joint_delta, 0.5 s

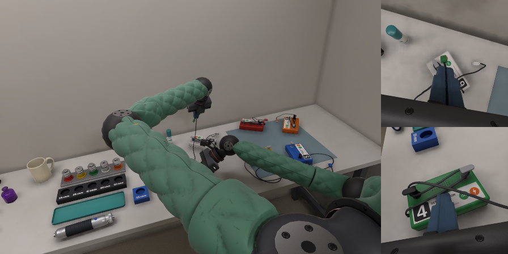R joints 39 9 -50 85 69 -58 139, 790 231 43, 8 82 -57, 100 -9 0, 0. L joints 88 27 -99 74 67 -67 -123, 1033 132 182, 43 7 -90, 6 -100 -5, 1. Torso joints 733. Camera -66 406 845, 82 -18 -54, -26 -96 -8

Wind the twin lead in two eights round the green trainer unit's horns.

R501499496496495496503500 L478496496490481522507499 T499
